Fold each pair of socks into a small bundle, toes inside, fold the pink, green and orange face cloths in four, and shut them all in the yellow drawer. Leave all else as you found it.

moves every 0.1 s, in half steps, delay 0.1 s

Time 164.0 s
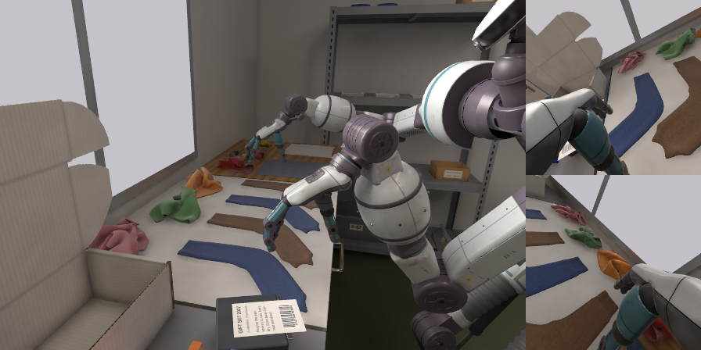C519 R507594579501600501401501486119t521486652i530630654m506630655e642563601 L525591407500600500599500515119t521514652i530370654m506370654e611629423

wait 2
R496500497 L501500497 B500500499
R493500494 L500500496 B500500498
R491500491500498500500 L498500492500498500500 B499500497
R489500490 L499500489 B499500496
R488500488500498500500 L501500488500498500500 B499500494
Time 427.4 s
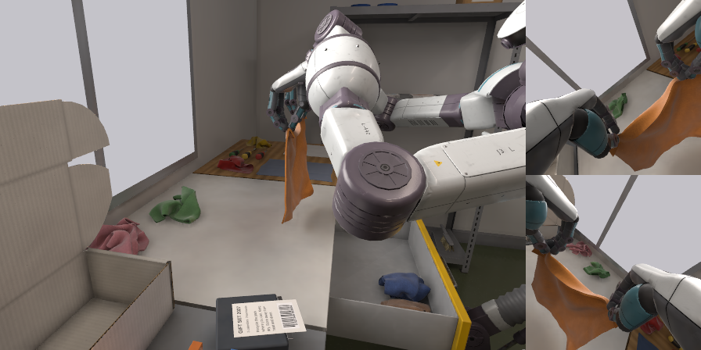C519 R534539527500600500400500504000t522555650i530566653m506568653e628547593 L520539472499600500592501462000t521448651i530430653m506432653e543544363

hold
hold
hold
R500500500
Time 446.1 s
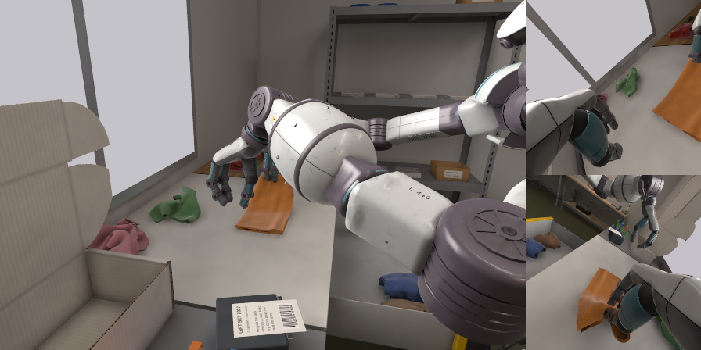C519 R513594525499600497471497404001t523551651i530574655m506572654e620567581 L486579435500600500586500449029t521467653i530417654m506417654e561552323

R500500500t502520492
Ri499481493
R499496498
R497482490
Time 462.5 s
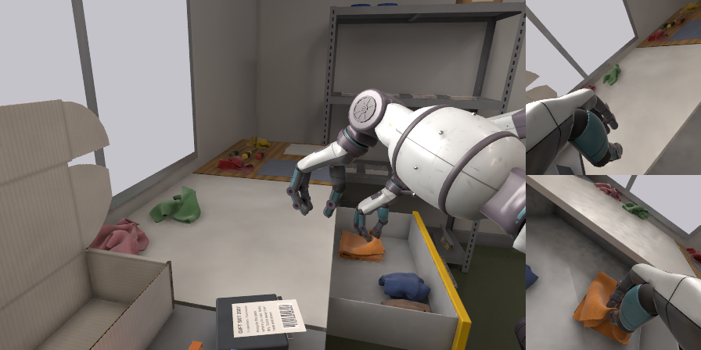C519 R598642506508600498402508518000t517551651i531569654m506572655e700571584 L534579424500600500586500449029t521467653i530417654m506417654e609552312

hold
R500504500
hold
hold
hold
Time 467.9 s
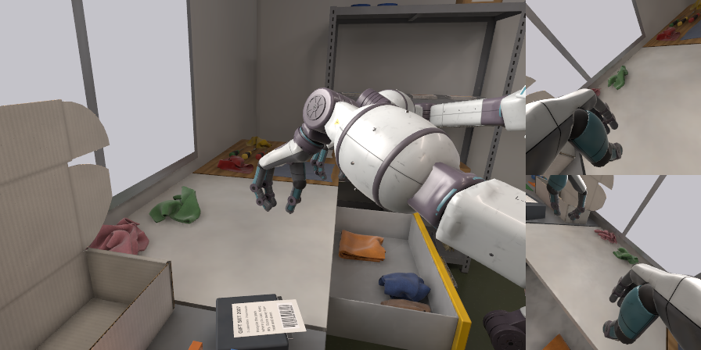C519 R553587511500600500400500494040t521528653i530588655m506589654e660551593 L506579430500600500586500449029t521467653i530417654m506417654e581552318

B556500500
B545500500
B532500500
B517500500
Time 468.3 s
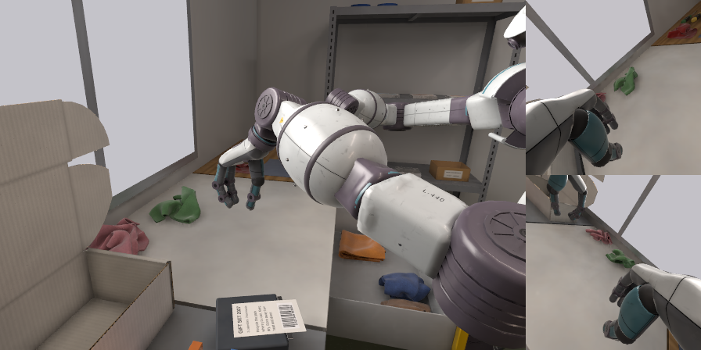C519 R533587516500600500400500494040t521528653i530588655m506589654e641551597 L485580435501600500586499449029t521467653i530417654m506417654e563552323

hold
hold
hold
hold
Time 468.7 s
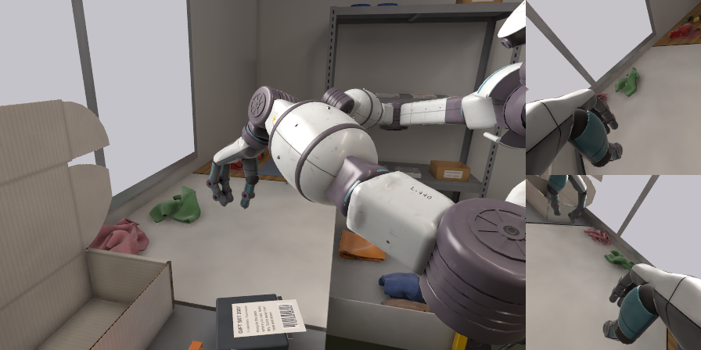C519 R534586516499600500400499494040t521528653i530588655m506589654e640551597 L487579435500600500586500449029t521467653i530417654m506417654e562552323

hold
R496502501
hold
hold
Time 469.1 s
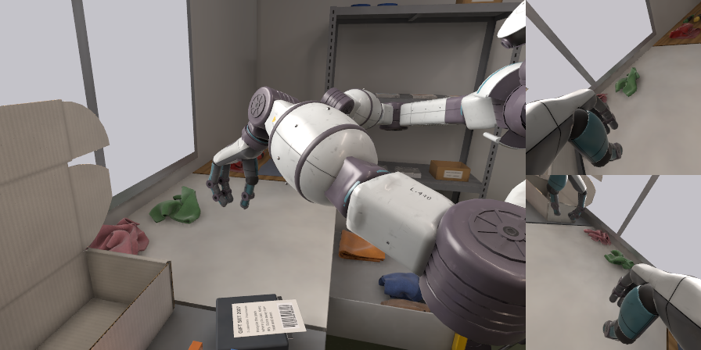C519 R533587516500600500400500494040t521528653i530588655m506589654e640551597 L486579435500600500586500449029t521467653i530417654m506417654e561552323

hold
hold
R483500507500498500500t500501500i500499500 L485506514500504500500
R464500512500494500500m500499500 L469512531499510502500
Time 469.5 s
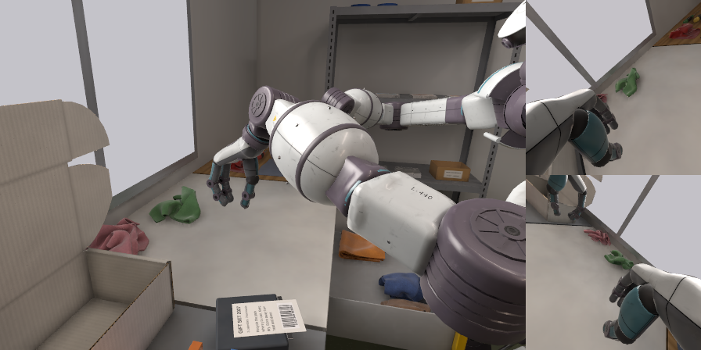C519 R531586517500600500400500493039t521528653i530588655m506588654e640551597 L485580437500600500585500447029t521467653i530417654m506417654e561552324

R439500520501490502500t500503500i500498500 L451520550499516504500
R426502524499488502500t501506499i500496499m500498500 L440526562499520504500
R420502528499488502500t500501500i500499500m500498500 L435528565499522504500
R420500528499488502500t500503500i500498500e464498483 L433526566500524506500i500501500m500501500e468504573
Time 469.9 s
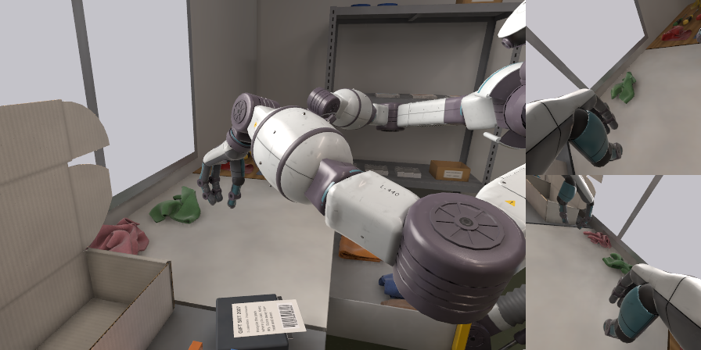C519 R519587521499600500401499486033t522532653i530585654m506587654e634552594 L474584447498600499578501438029t521467653i530417654m506417654e555555336

R420498528499488504500t500499500i500500501e462496481 L433526566500524506500e468502575
R419496528499488504500t500501500i500499500e461498479 L433524566500522506500t500499500e470502581
R420502528501490504500t500506499i500496499m500497500e458502476 L433526568500522506500t501497500i500501500e473504584
R419500528501490504500t500501500i500498500e458500474 L433526568500522508500t501499500
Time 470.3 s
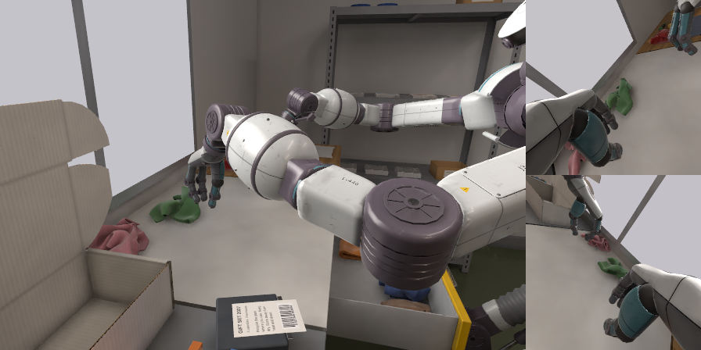C519 R503587527498600499402498478030t522533653i530583654m506585654e626552590 L461589460495600499567502426027t521466653i530418654m506418654e549555353

R420502528499488504500t500501500i500498500m500499500e455500473 L433528568500522508500t501498500i500501500
R420498528499488504500t500504499i500496499m500499499 L433524568500522506500t500501500
R420500526501488504500t500498500i501500500m500500501 L433524568498522507500
R422500525501488504500t500502500i500498500m500499500 L435524565500522506500t500501500m500501500
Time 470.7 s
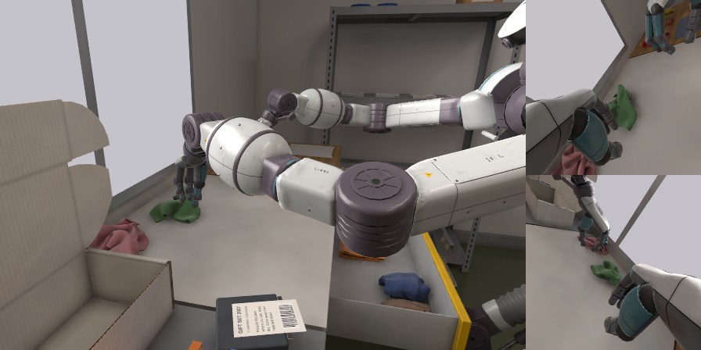C519 R487587532497600499405496470024t522536652i530580654m506583654e616551584 L448595474492600499555503416026t522465653i530419654m506418654e544554373

R437500521501490502500t500498501i500501501 L448522553500518506500
R455498516499494502500 L462514537500512506500
R477496508t500505499i500497499m500497499 L480504520500506506500
Rt500499500i500501500m500499500
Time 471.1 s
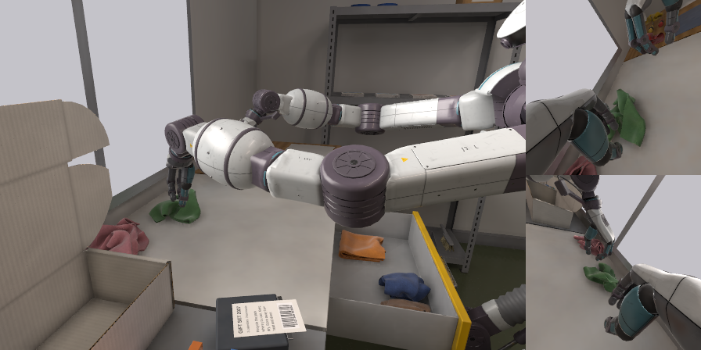C519 R477587536496600497406496465024t522536653i530580654m506582654e610552579 L440598482490599499546504411026t522466653i530419654m506419654e543552389

Rt500499500i500501500
hold
hold
hold
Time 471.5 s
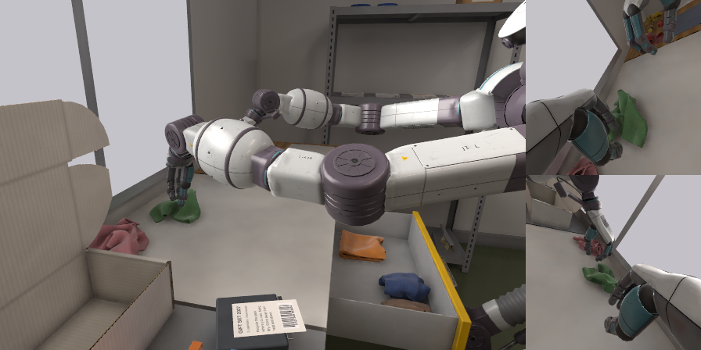C519 R477587535495600498406495465025t522535653i530581654m506581654e610552579 L439598482489599500546505411026t522466653i530419654m506419654e543553389

L497500505501492498500
L496498509501482496500
L494500518502472493500
L494502522502466493500i500499500m500499500
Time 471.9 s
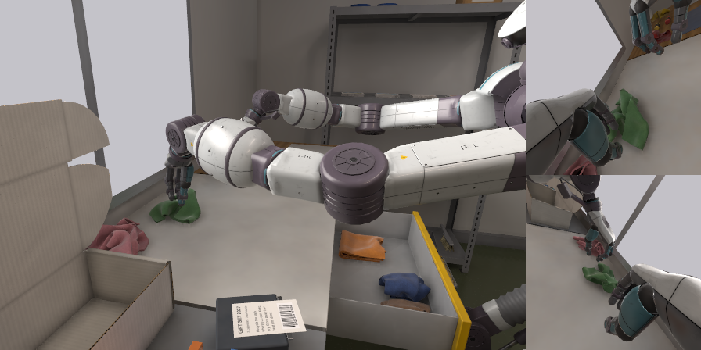C519 R477587535495600498406495465025t522535653i530581654m506581654e610552579 L439598483492600499555504417026t522466653i530419654m506419654e543552391

L494504522502464493500
L494504522500466494500e499484521
L493504519501468496500
L493506519501468496500
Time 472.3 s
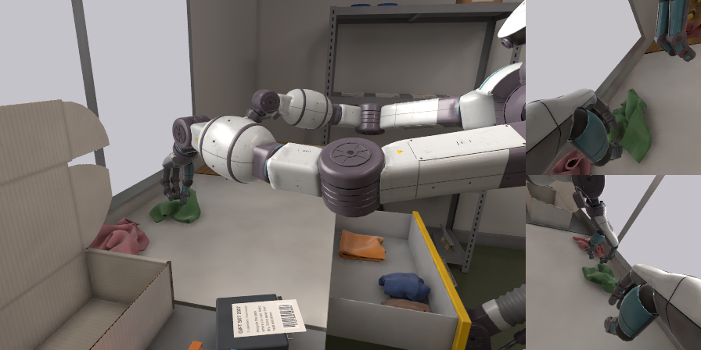C519 R477587536495600498406495465025t522535653i530581654m506581654e610552579 L437599488497600499575502434027t522466653i530418654m506418654e543550395

L494510516501470496500
L494510518501472498500
L494510516501472498500
L494514516499474498500
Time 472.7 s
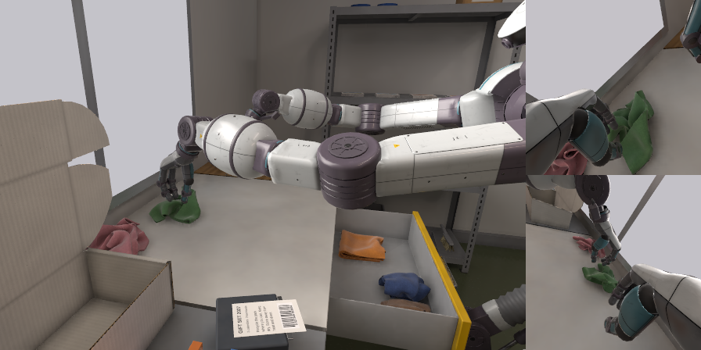C519 R477587536495600498406495465025t522535653i530581654m506581654e610552579 L437601491500600500586500449027t522466653i530418654m506418654e543549401

L493518514500474500500
L495526514498476501500
L496536509500480500500
L497540505500486500500
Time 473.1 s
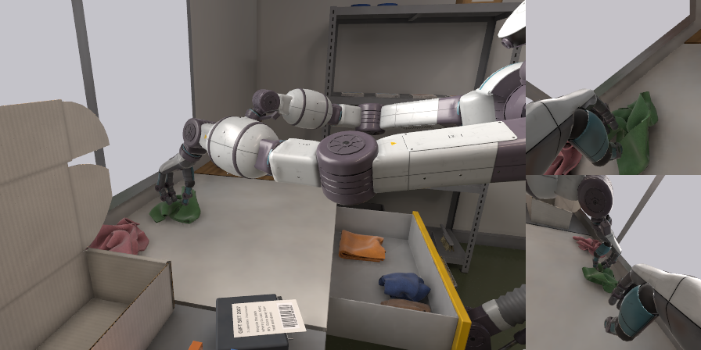C519 R477587536495600498406495465025t522535653i530581654m506581654e610552579 L436607494501600500594499465027t522466653i530418654m506418654e545550407

L499540502
L499532502499498502500
L500524500
L500516500
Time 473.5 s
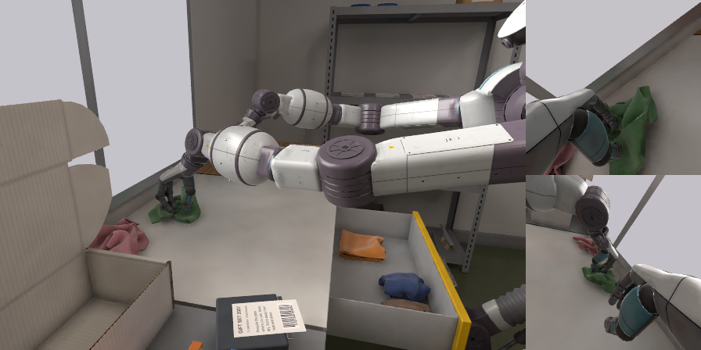C519 R477587536495600498406495465025t522535653i530581654m506581654e610552579 L435613494500600500594500467027t522466653i530418654m506418654e546553409

hold
hold
hold
L501504498t500501500i500499500
L503506497t500493499i500504500m500502500
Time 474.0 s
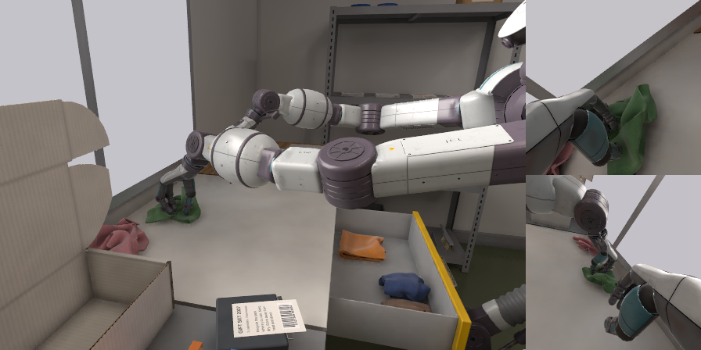C519 R477587536495600498406495465025t522535653i530581654m506581654e610552579 L436613494500600500594500467027t521466653i530418654m506418654e546553408

Lt501484496i500510498m500505499
L504504499t502475492i500516495m500508497
L506504498t502479493i499515495m500508497
L506502498
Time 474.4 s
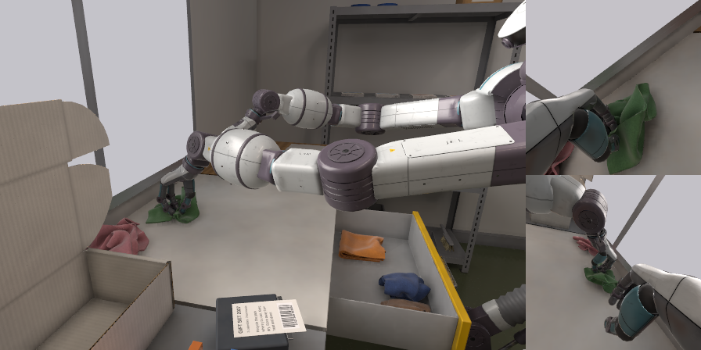C519 R477587536495600498406495465025t522535653i530581654m506581654e610552579 L436614494500600500594500467002t523449649i529429652m506425652e546554407

L506502498m500505499
L506500498t502488496i500509497
L506502498t502487496i500511497m500506499
L504502499
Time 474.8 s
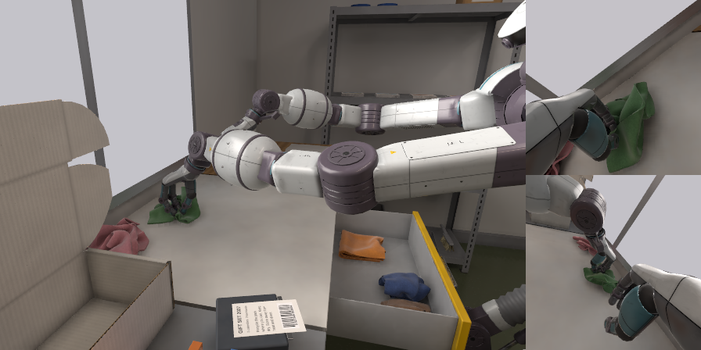C519 R477587536495600498406495465025t522535653i530581654m506581654e610552579 L437614493500600500594500467001t523448649i529428653m506426653e545555405

L504502499t501486495i500512496m501507498
L504502499t502485494i500513495m501507497
L504502499
Lm500507497
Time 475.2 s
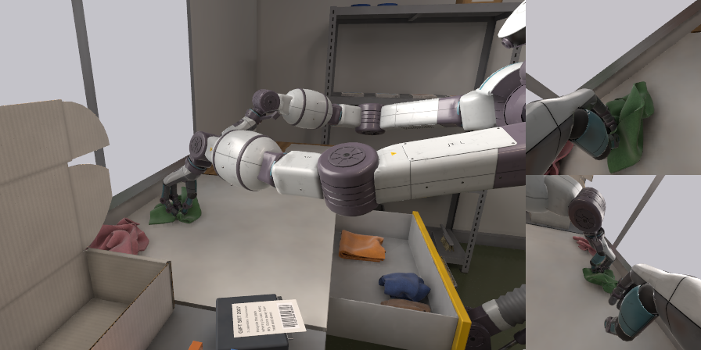C519 R477587536495600498406495465025t522535653i530581654m506581654e610552579 L438614493500600500594500467000t523448650i530429653m506426653e545555404

Lt501484494
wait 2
L499494498i500514495m501507498
L501484498
L503472497m500508497e494482487
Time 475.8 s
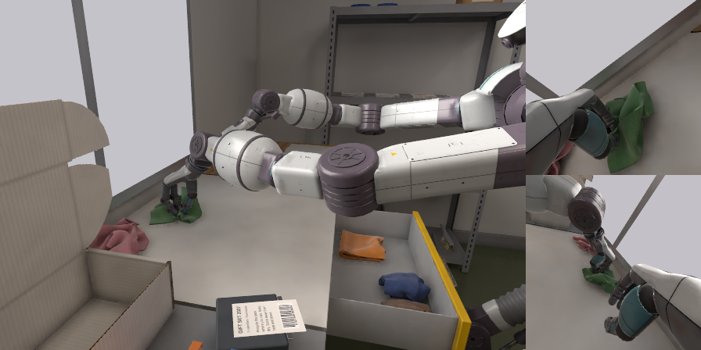C519 R477587536495600498406495465025t522535653i530581654m506581654e610552579 L438613493500600500594500467000t523448650i530429653m506427654e545555403

L506462498t501483494i499514495m500508497
L510454497
L511452495t501483493i499515495m501508497
L512450493t501482492m501509496
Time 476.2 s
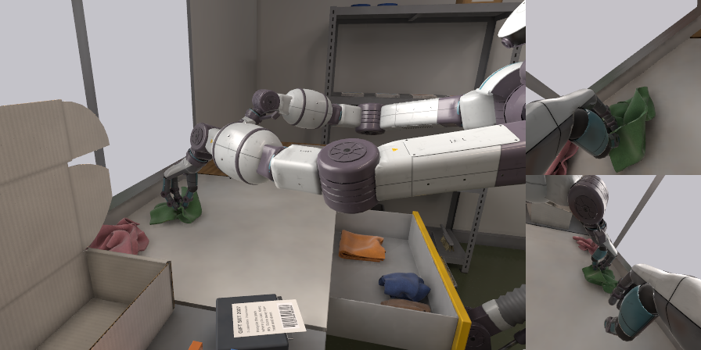C519 R477587536495600498406495465025t522535653i530581654m506581654e610552579 L440606493500600500594500467000t523448651i530429654m506427654e544551399

L515446494
L519446493i499515494
L522442490
L526438489e493472467
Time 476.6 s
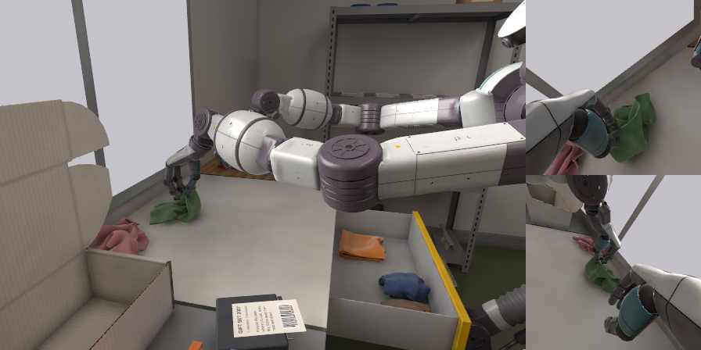C519 R477587536495600498406495465025t522535653i530581654m506581654e610552579 L443595491499600500594501467000t523448651i531430654m506428654e543548394

L528436488i498515494
L522446490
L519464493
L509482495
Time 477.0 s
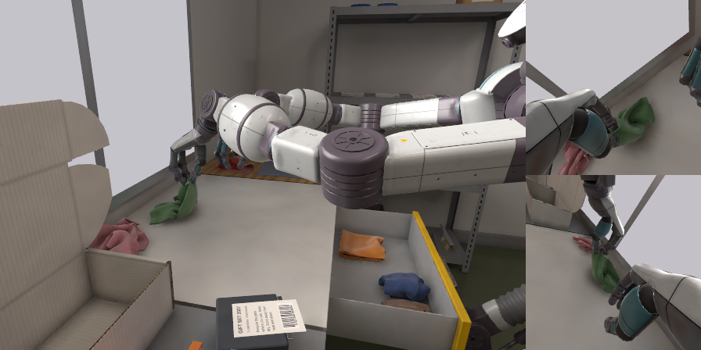C519 R477587535495600498406495465025t522535653i530581654m506581654e610552579 L448583489499600500594501467000t522448651i530430654m506430653e542544388

Lm500505498
L500500500
hold
hold
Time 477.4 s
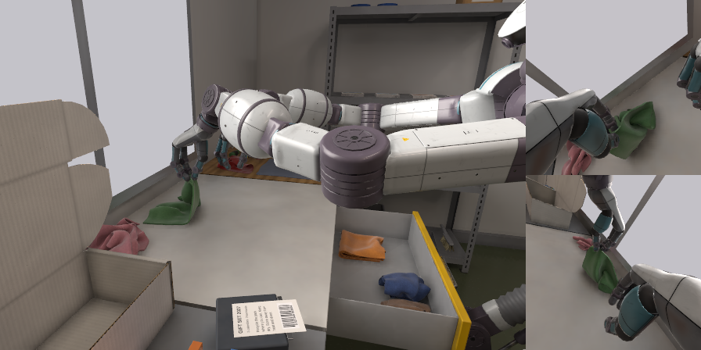C519 R477587536495600498406495465025t522535653i530581654m506581654e610552579 L449582489500600500594500467000t522448651i529430654m506432652e542543388

Lt502481492
hold
hold
hold
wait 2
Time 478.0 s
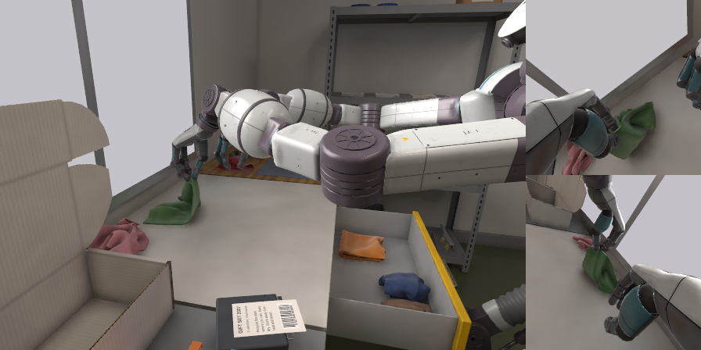C519 R477587536495600498406495465025t522535653i530581654m506581654e610551579 L449582489500600500594500467000t522448651i529430654m506432652e542543388

R505500503i500501500 L505484497
R510498506500502500500t500498500i500502500m500501500 L510468491
R517496510500504500500 L517448485
R522494513500506500500m500502500 L524440481
R525494514500506500500i500501500 L528432480e496468470
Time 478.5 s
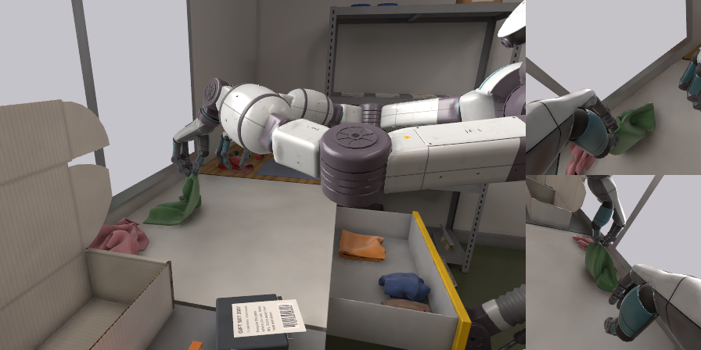C519 R480586537495600498406495468029t521533653i530583654m506583654e613551581 L452573486500600500594500467000t522448651i529430654m506432652e541541384

R524494512500506500500t500498500i500501500e522492521 L528432480e498464469
R523496510500506500500i500501500 L528432480
R523494510500506500500i500502500m500501500 L530434480
R522496506500506500500 L532436479
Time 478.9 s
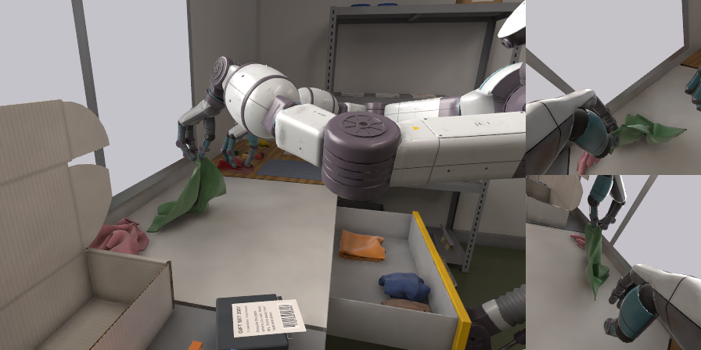C519 R484585539495600498404495471031t521532653i530584654m506584654e617550585 L457561483499600500594501467000t522448651i529430654m506433652e541535378

R523494508500506500500t500498500m500502500 L532438479
R524496504499506498500 L534438480
R524494504499506498500i500501500 L534436479
R523496502 L536438478e502470477
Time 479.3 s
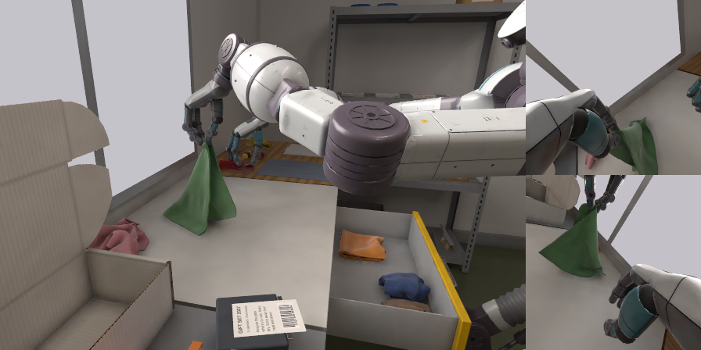C519 R489584540495600499403495475034t521530653i530585654m506586654e621550588 L463549478499600500594501467000t522448651i529430654m506433652e541530373

R523496502501504498500t500499500i500501500m500501500 L536438478e502464477
R525496500501506498500i500501500 L537438478
R525496501501506498500t500498500i500501500m500502500 L537440478
R525494500499506498500 L540440479499502498500
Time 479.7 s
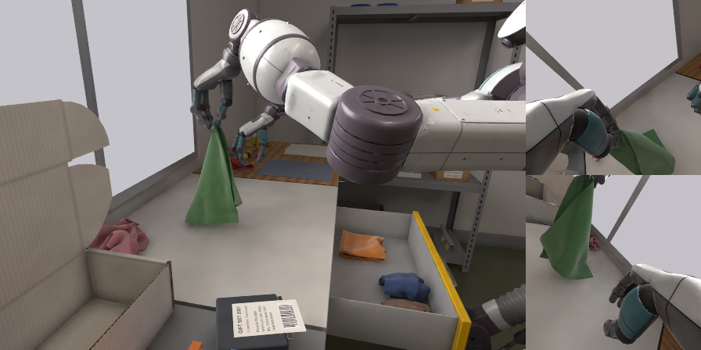C519 R494583541496600499402496479036t521530653i530587654m506586654e625550590 L471537474499600500594501467000t522448651i529430654m506433652e542524368

R524496498501506496500i500501500 L542440478
R526496497501506496500 L543444476
R524496498501504496500i500501500 L542444478
R520496499501504496500 L532456481
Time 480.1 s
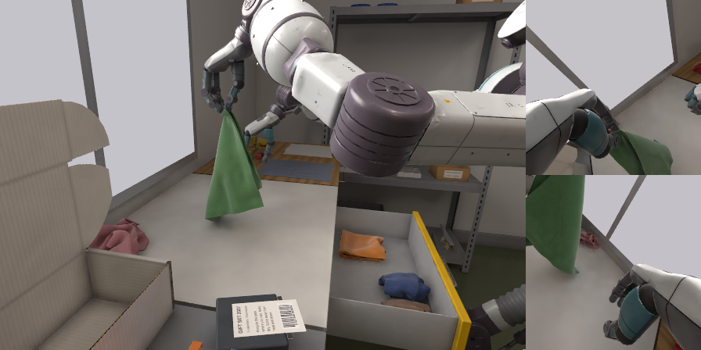C519 R499582540498600500401498483039t521528653i530588655m506588654e627549592 L480524469499600500594501466000t522448651i529430654m506433652e543520363

R514498496 L524468487e505478486
R505498497499502498500 L512486493
R502500499
hold
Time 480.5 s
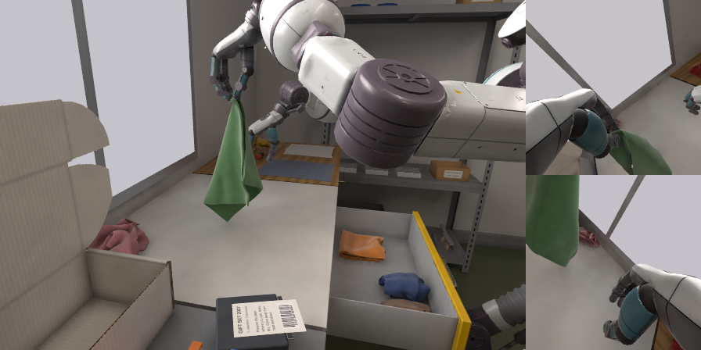C519 R501582540500600500401500485039t521528653i530588655m506588654e628549592 L483519467500600500594500466000t522448651i529430654m506433652e543517361

L499500502
hold
hold
hold
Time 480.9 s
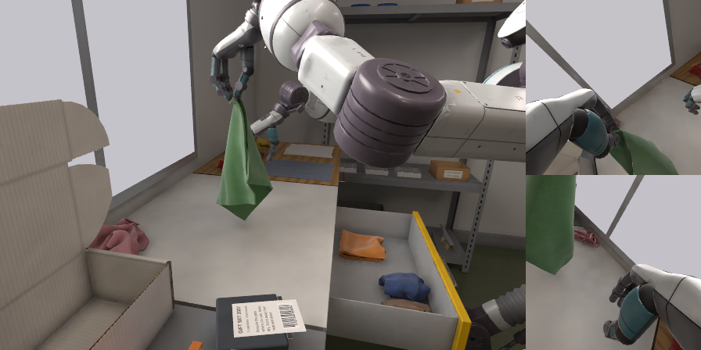C519 R502582540500600500401500485039t521528653i530588655m506588654e628549592 L483519467500600500594500466000t522448651i529430654m506433652e543517362

hold
hold
hold
hold
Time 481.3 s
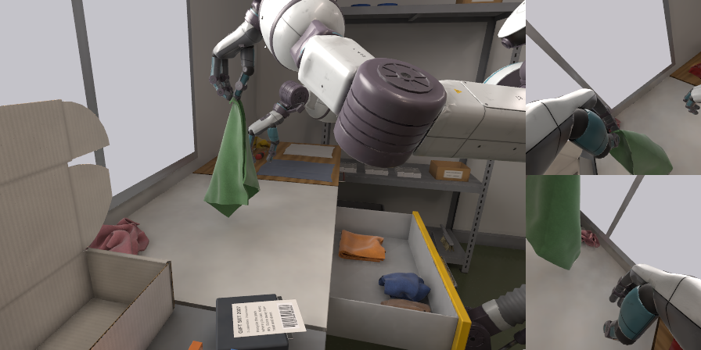C519 R501582540500600500401500485039t521528653i530588655m506588654e628549592 L483519467500600500594500466000t522448651i529430654m506433652e543517362

hold
hold
hold
hold
